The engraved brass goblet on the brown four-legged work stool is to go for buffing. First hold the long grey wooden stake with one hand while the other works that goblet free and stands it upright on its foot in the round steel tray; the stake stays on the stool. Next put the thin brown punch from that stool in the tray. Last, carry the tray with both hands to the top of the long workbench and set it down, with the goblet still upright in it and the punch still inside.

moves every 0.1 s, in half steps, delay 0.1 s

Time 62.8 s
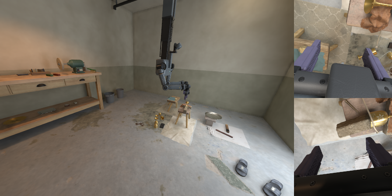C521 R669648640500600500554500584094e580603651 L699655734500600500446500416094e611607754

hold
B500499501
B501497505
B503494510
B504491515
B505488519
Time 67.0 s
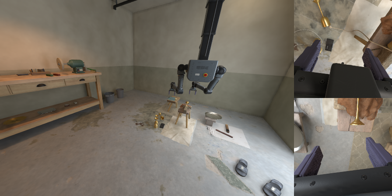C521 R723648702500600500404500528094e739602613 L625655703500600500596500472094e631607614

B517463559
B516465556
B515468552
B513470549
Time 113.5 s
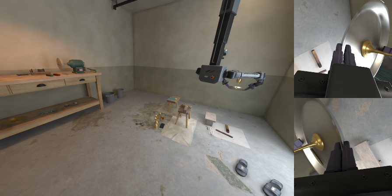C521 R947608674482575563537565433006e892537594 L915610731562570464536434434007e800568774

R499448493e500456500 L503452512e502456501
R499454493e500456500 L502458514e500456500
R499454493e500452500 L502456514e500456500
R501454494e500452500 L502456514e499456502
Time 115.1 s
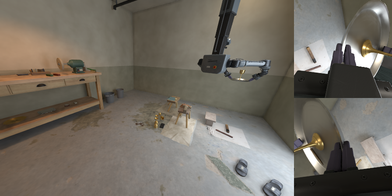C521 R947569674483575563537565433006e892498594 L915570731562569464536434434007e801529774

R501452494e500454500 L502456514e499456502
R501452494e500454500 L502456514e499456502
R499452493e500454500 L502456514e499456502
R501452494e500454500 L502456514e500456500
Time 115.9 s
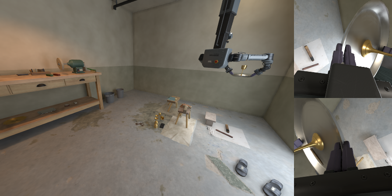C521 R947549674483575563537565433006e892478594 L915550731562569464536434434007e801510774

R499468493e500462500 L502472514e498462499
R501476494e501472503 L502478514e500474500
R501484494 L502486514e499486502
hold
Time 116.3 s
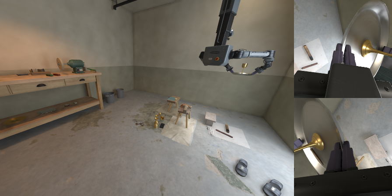C521 R947542674483575563537565433006e892470595 L915544731562569464536434434007e800502774

R499492493
hold
hold
hold
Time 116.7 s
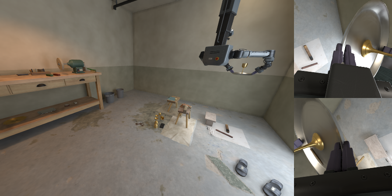C521 R947542674483575563537565433006e892470594 L915544731562569464536434434007e800502774

hold
B499503504
B498508510
B496514516
B494519522
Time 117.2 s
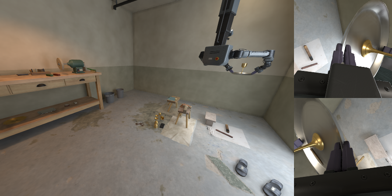C521 R946542677482575563538565434006e891470597 L913543733563569465536434435007e798502775

B492524528
B491529534
B490534540
B488538545
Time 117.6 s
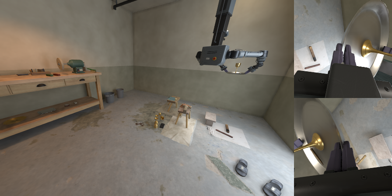C521 R935542699476575561543565437006e888470615 L898543752566569470542434438007e779502785

B486542550
B484546555
L498500514 B483549559
B482553564
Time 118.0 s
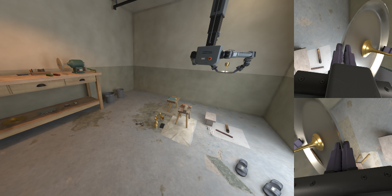C521 R912542737467575557552565445006e878470646 L867543784570569481551434445006e745502797

B481556568
B479559571
B478561573
B477563576
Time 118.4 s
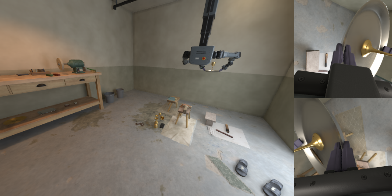C521 R871542781456575549563565457006e858470686 L818543818572569496561434457006e695502805

B477565578
B476566580
B476567581
B476567581
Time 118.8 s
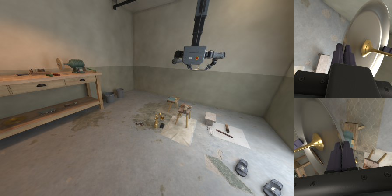C521 R814542821445575537571565473006e824470724 L753543843571569513570434473006e638502801

B476567581
B475567581
B476566580
B477565579
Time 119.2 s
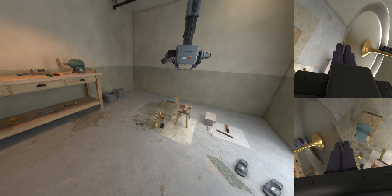C521 R746542846438575522576565492006e780470755 L681543852565569531574434491006e580502782

B477564577
B478562574
B479559572
B480557569
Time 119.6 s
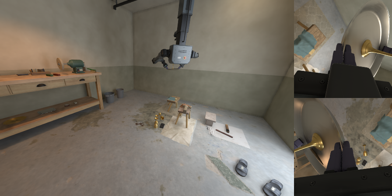C521 R677542853435575506575565510006e732470773 L613543844556569546574434510006e532502751

B481554565
B483550560
B484547556
B486543552
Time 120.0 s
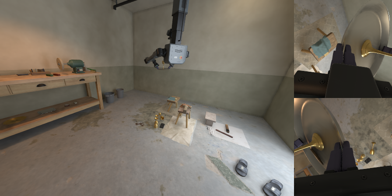C521 R619542845435575493572565526006e689470779 L558543823545569556571434525006e497502717

B488539547
B489535541
B490530536
B492525530
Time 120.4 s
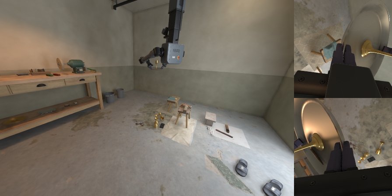C521 R578542833436575483567565536006e658470777 L521543802536569562566434535006e477502688

B494520524
B496515518
B497510512
B499505506
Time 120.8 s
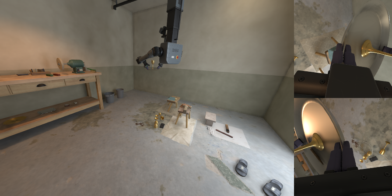C521 R558542824438575478564565541006e641470775 L504543789531569565564434540007e469502671

B502502503
B506501506
B511502513
B517504521
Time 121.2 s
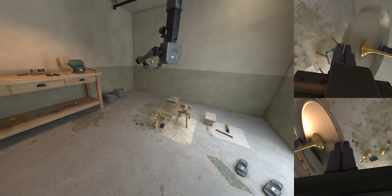C521 R554542823439575477563565542006e638470775 L500544787530569565563434541007e466502669

B522506527
B527508533
B531509538
B536510544
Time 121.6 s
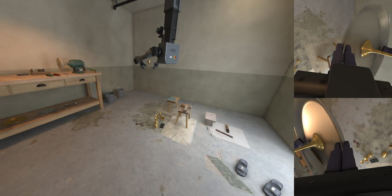C521 R532542826441575472560565547006e619470785 L481543786525569568559434546007e457502665

B540511549
B544513554
B548514559
B552515563
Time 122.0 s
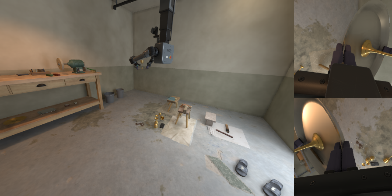C521 R491542828445575463552565556006e583470800 L447543780514569571552434554007e441502657

B555516567
B557518570
B560519574
B562519576
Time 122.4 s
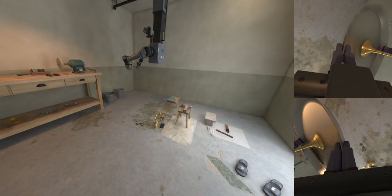C521 R434542819454575453539565565006e530470811 L401543763500569572539434564006e421502642

B563520578
B565520580
B566521582
B566521582
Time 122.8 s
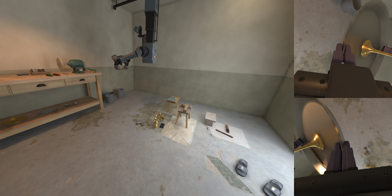C521 R371542794467575443522565573006e466470810 L353543732482569570523434571006e402502619

B566521582
R506498505498494504500 B566521582
R505498504 B566521581
B565520580
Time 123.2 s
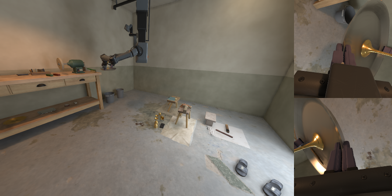C521 R314542752483575436503565576006e402470792 L312543687465569563503434575006e388502591

B563519578
B561519575
B559518573
B557517570
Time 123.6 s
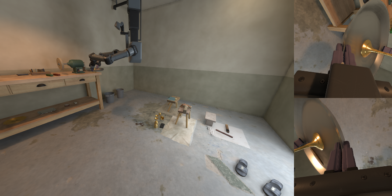C521 R271542700499575434484565574006e347470760 L285543637451569553485434573006e383502562

B554516566
B551515562
B547514557
B543512553
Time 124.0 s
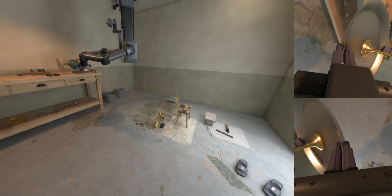C521 R246542648513575435469565569006e308470722 L272543589441569541470434569006e384502536

B539511548
B534510542
B530508536
B525506531
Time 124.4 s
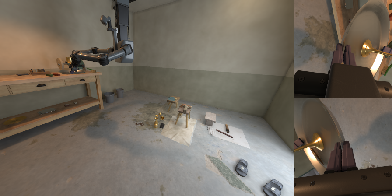C521 R235542608522575438459565564006e284470691 L270543553435569532460434564006e388502518

R499496511 B520505525
B515504518
B510502512
B505501506
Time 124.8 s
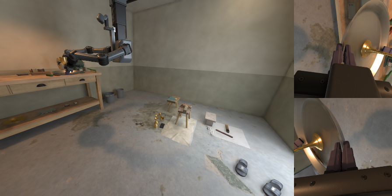C521 R231542586527575440454565560006e274470673 L271543535433569526455434560006e391502509

hold
hold
hold
hold
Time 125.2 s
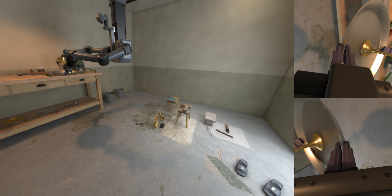C521 R231542584528575440454565560006e273470671 L271543533433569526455434560007e391502508

hold
B501499500
B505495500
B510490500
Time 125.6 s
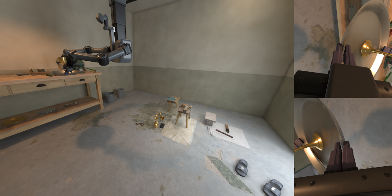C521 R231542584528575440454565560006e273470671 L271543533433569526455434560007e391502508

B514485500
B518481500
B522477500
B526473500
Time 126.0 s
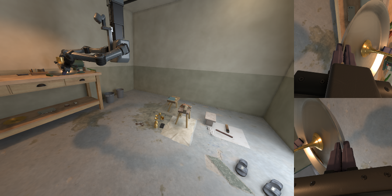C521 R223542585528575440454565560006e264470672 L262543533433569526455434560007e382502509

B530469501
B533466501
B536463500
B539460500
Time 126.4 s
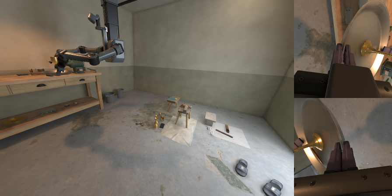C521 R204542586528575440453565560006e245470673 L244543535433569525454434560007e364502510

B542457500
B544455501
B546453501
B547451500
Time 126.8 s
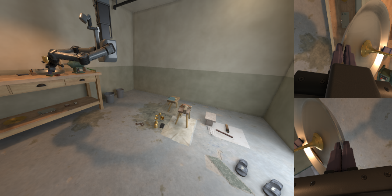C521 R177542588528575440453565560006e219470675 L217543537433569525454434560007e337502513

B548450500
B549450501
B549450501
B549449500
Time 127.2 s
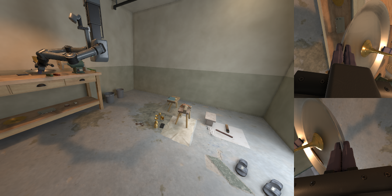C521 R146542591528575440453565560006e188470678 L186543540433569525454434559007e307502515

B548450500
B548451501
B547452501
B545454500
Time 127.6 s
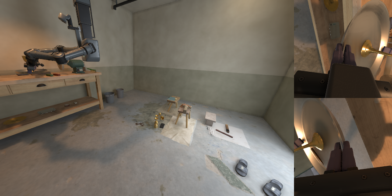C521 R115542593528575440453565560006e156470680 L155543542432569525454434559007e276502518

B542456500
B540458500
B538461501
B535464501
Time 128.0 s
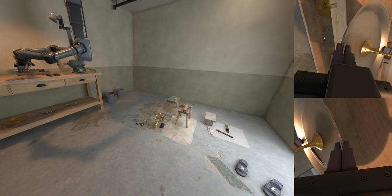C521 R087542595528575440453565560006e128470683 L127543544432569525454434559007e248502520

B532467500
B528471500
B524476500
B520480500
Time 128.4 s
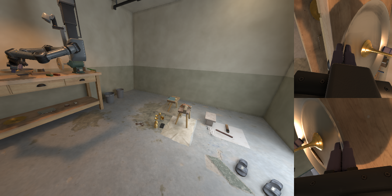C521 R066542597528575440453565559006e108470684 L106543546432569525454434559007e227502522

B516483500
B511488500
B507493500
B503497500
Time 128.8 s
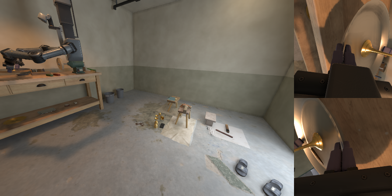C521 R056542598528575440453565559006e097470685 L096543547432569525454434559007e217502523

hold
hold
hold
hold
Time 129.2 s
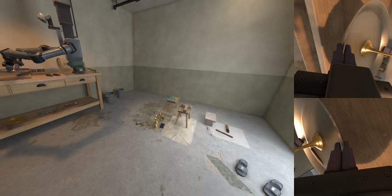C521 R055542598528575440453565559006e096470685 L095543547432569525454434559007e216502523

R489512506500500500500 L489512506500500500500
R478526514 L478526514
R468534522 L469536523
R462540524496496503500 L464542525503494499500
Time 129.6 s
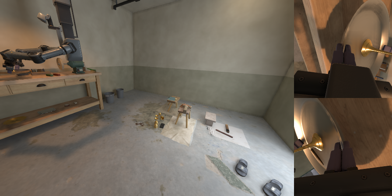C521 R053545599528576441454565561006e096471682 L093547548433569525455434561006e214503525

R463546522 L464546525
R468544521 L467544520
R478540514 L476540513
R488534507 L488534507
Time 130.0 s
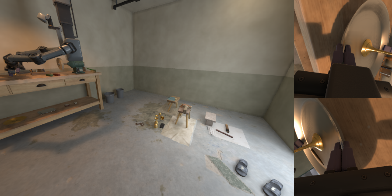C521 R045555605529576441454565561006e096477674 L086557554432569525455434561006e207505532

R495526502 L495526502
R498520499 L496520498
R499516497 L497518496
R498514499 L498514499
